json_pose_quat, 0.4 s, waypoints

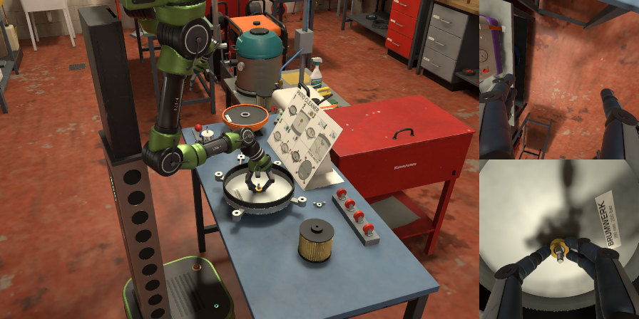R 344 -185 68, -3 2 -100, -88 47 3, 20, tips 0 -21 144, 12 17 146, -12 17 146. L 444 663 154, 12 11 -99, -99 -3 -12, 126, tips 0 75 145, 12 -74 147, -12 -74 147. Base. Camera -289 -1395 1099, 35 76 -55, 91 -42 -2
{"right": {"position": [0.344, -0.185, 0.068], "rotation": [0.007, 0.512, -0.859, -0.014], "gripper": 0.020, "thumb": [0.000, -0.021, 0.144], "index": [0.012, 0.017, 0.146], "middle": [-0.012, 0.017, 0.146]}, "left": {"position": [0.444, 0.663, 0.154], "rotation": [0.081, -0.717, 0.693, -0.004], "gripper": 0.126, "thumb": [0.000, 0.075, 0.145], "index": [0.012, -0.074, 0.147], "middle": [-0.012, -0.074, 0.147]}, "base": [0.000, 0.000, 0.000]}

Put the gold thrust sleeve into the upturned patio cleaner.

{"right": {"position": [0.344, -0.186, 0.061], "gripper": 0.005, "thumb": [0.000, -0.007, 0.140], "index": [0.012, 0.005, 0.142], "middle": [-0.012, 0.005, 0.142]}}
